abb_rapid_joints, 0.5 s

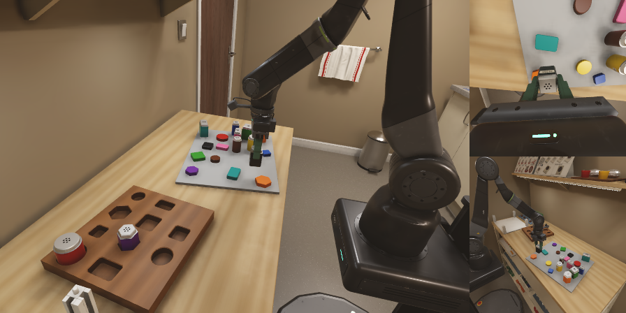R joints 17 31 102 0 47 -27, 429 -185 108, 0 -1 -100, 17 -99 1, 36. Torso joints 499. Camera 384 537 497, 13 -86 -50, -98 -20 8
MoveAbsJ [17.3,30.7,102.4,-0.4,46.7,-26.5], vmax, fine, tool0;
g_MoveTo 36.0;
Set_torso [498.6];

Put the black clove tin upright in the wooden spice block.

MoveAbsJ [1.2,29.6,99.4,0.2,51.2,-4.4], vmax, fine, tool0;
g_MoveTo 24.9;
